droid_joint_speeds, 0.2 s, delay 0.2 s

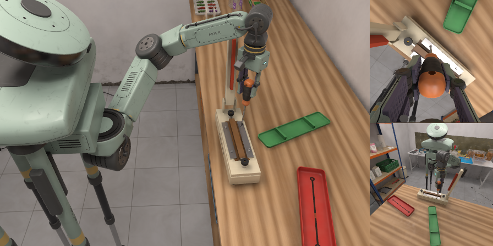R joints -70 112 67 85 -112 -113 -67, 677 197 237, 0 0 -100, 69 -73 0, 31. Torso joints 603. Base. Camera 438 -662 889, 2 73 -68, 100 -4 -1

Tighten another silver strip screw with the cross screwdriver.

[-0.01, -0.01, 0.00, 0.04, 0.01, 0.00, 2.12, 0.82, 0.005, 0.000, 0.000, 0.00]
